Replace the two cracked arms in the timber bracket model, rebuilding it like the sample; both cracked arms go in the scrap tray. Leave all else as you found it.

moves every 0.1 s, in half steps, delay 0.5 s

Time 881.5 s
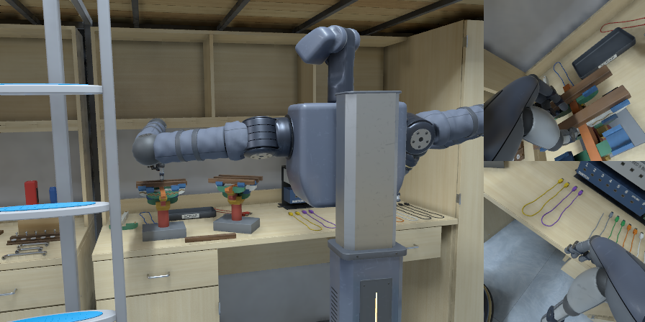C507 R634582620482596479461512591096t515488623i521606624m504606625r487607622l472604602e701504551 L416562643500600500524500403017t514476625i515430626m507456574r490459566l479461559e428525540

Li500503500
Lt500499500i500501500
L500500500t500496499i500504499m500500498r500500498l500500499
Lm500500497r500500497l500500497
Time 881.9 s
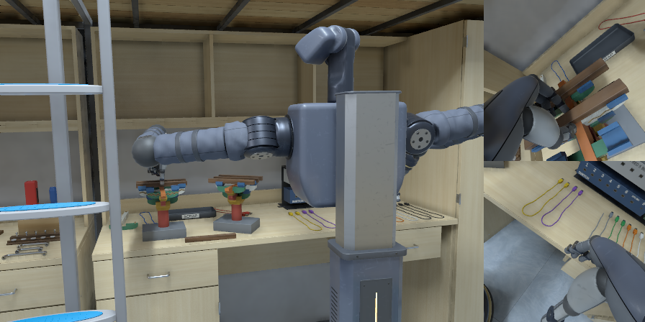C507 R634582620482596479461512591096t515488623i521606624m504606625r487607622l472604602e701504551 L416566643500600500523500403008t515469624i516437625m507456574r490459566l479461559e428526540

Lt500494499i500505499
L500494500i501505499m500500497r500500497
L500486500m500500497r500500497l500499498
L500470500m500500497
L506460499m500500497r499499498l500499498e499484502
L523456501500498500500
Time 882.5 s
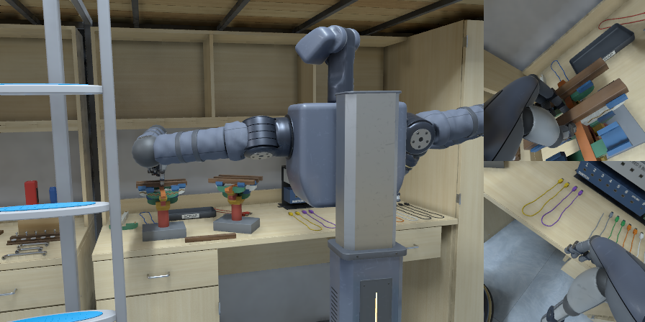C507 R634582620482596479461512591096t515488623i521606624m504606625r487607622l472604602e701504551 L416566643500600500523500403006t515468624i515438625m507456572r490459564l479461558e428526540

L543460502500496500500
L571476505500494500500
L595492508500492500500
L607500508500492500500
